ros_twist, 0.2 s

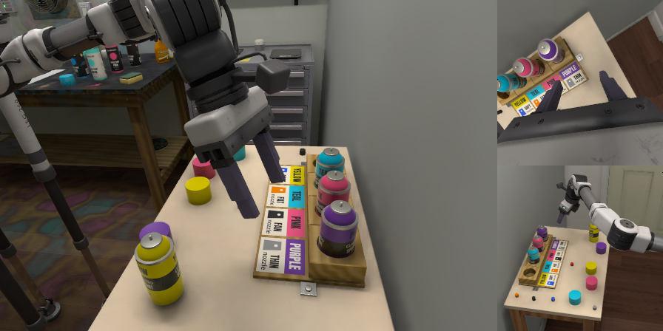R 791 -408 1015, 32 -20 -92, -53 -85 0, 70. Camera 766 -722 1248, 3 85 -52, 100 -6 -6

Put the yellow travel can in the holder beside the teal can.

twist: {linear: {x: -0.241, y: -0.021, z: -0.008}, angular: {x: 0.04, y: 0.00, z: -0.19}}
gripper: {position: 0.070}
